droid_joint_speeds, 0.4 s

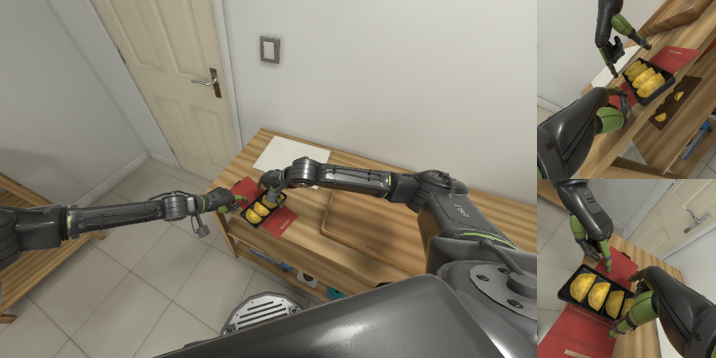R joints 55 47 -74 115 42 -59 40, 457 -113 54, 0 1 -100, 85 52 1, 68, tips 15 -10 124, 15 103 124, 7 43 74, -10 40 66, -22 39 60. L joints 79 37 -117 99 35 -10 42, 464 31 5, 13 -21 -97, -45 86 -24, 0, tips 32 -78 94, 29 -109 121, 5 -40 64, -10 -38 59, -22 -38 54. Torso joints 448. Base. Head -14 50. Camera 98 -19 593, 62 -15 -77, -24 -97 0

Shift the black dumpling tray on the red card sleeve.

[0.02, 0.00, -0.04, -0.01, -0.01, 0.03, 0.02, 0.29, 0.000, 0.000, 0.000, 0.000, 0.000, 0.000, 0.000, 0.000, 0.000, 0.000, 0.000, 0.000, 0.000, 0.000, 0.000, 0.01, 0.00, 0.00, 0.00, 0.00, 0.00, 0.00, 1.00, 0.000, 0.000, 0.000, 0.000, 0.000, 0.000, 0.000, 0.000, 0.000, 0.000, 0.000, 0.000, 0.000, 0.000, 0.000, -0.002, 0.000, 0.000, 0.000, 0.00, 0.00]
